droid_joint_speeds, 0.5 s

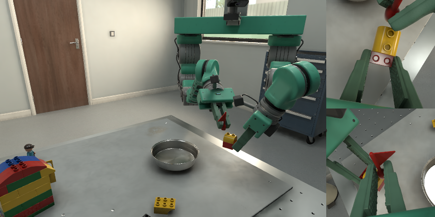R joints -23 3 59 64 161 82 152, 636 52 126, 74 39 -55, 47 -88 0, 12. L joints -3 52 37 18 153 143 32, 632 93 71, -11 -46 -88, -97 24 0, 31. Torso joints 96. Base. Camera 1256 100 399, -88 -34 -34, -36 93 0

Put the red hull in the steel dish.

[0.23, 0.44, 0.03, -0.56, -0.27, 0.80, -0.49, 1.00, 0.00, 0.00, 0.01, 0.00, 0.00, 0.00, 0.00, 1.00, 0.000, 0.000, 0.000, 0.000]
